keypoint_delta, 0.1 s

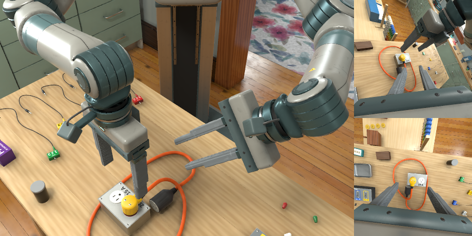R -111 567 418, -1 100 0, -69 -1 72, 100. L 18 521 436, -73 65 22, -39 -65 65, 42. Camera 745, 0 70 71, 100 1 0

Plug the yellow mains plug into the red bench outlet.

done
